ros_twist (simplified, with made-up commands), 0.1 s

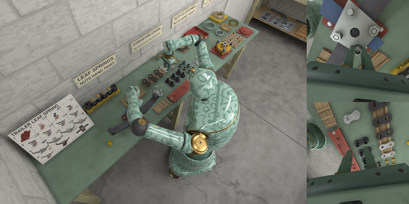R 382 -326 245, 0 0 -100, 79 -62 0, 31. L 525 14 126, 0 1 -100, 99 -13 0, 18. Base. Camera 225 606 1268, 14 -51 -85, -96 -27 0

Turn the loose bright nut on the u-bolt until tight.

right_twist: {linear: {x: 0.000, y: 0.000, z: 0.000}, angular: {x: 0.00, y: 0.00, z: 0.00}}
right_gripper: {position: 0.031}
left_twist: {linear: {x: 0.000, y: 0.001, z: 0.000}, angular: {x: -0.04, y: -0.01, z: -2.20}}
left_gripper: {position: 0.000}
cmd_vel: {linear: {x: 0.000, y: 0.000}, angular: {z: 0.00}}
